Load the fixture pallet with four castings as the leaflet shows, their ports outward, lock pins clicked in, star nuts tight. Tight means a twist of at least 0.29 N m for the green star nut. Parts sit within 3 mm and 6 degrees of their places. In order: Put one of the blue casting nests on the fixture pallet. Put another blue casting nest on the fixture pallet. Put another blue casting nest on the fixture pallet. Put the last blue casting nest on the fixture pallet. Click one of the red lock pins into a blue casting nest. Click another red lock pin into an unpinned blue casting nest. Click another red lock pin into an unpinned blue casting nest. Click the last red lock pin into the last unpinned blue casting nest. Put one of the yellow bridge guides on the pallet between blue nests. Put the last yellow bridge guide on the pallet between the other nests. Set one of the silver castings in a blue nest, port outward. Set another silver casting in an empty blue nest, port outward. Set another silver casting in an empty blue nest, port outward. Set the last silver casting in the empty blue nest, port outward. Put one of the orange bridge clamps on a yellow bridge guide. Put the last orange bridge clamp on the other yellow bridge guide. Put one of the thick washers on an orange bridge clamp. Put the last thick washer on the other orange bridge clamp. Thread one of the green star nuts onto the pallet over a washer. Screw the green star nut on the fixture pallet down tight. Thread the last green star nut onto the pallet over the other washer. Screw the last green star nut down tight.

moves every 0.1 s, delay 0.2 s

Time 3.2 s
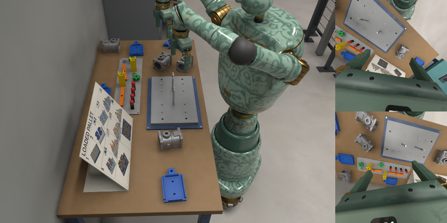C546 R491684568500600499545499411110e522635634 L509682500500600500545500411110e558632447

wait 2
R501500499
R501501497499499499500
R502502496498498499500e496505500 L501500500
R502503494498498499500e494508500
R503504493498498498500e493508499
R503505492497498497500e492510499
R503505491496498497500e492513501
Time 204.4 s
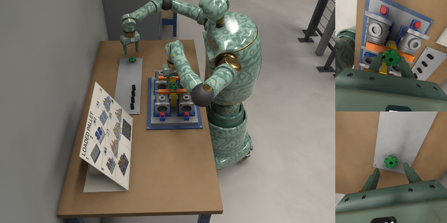C546 R440756627500600500413500451066e495695673 L505737522500600500400500497046e531692456

L501500499500555499500
L500500499500555500500
L500500499500554500500
L500500499500554500500
L500500499500554500500
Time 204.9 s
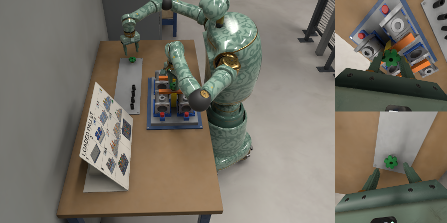C546 R440756627500600500413500451066e495695673 L505737522501600500446500584046e529698456

L500500499500554500500e497507501
L500500499500554500500e500501499
L500500500500554500500e500498500
L500500500501555500500e501500499
L500500500501554500500e501501499
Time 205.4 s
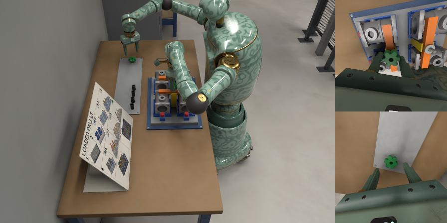C546 R440756627500600500413500451066e495695673 L505737522501600500544500590046e527703457

L501500500501550500514e501501499
L501500500501532500511
hold
hold
L500499500500496500500
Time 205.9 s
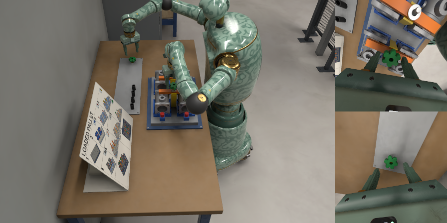C546 R440756627500600500413500451066e495695673 L505737522501600500598500522057e527703457

L500500500500476500500
L501500500500455500500
L501499500500445500500
L501499500500443500500
L500499500500443500500
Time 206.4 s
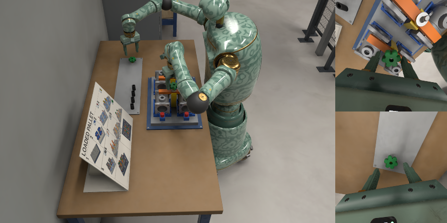C546 R440756627500600500413500451066e495695673 L505737522501600500584499554057e528701456

L501499500499443500500
L501499500499444500500
L501499501500444500500
L500500500500444500500
L500500500500444500500
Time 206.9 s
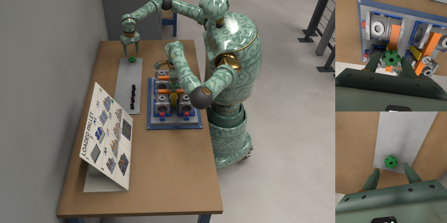C546 R440756627500600500413500451066e495695673 L505737522501600500493500600057e531693456

L501499500500443500500
L501499500500444500500e506485502
L501499500499444500500
L501499500499443499500
L500499500500444500500
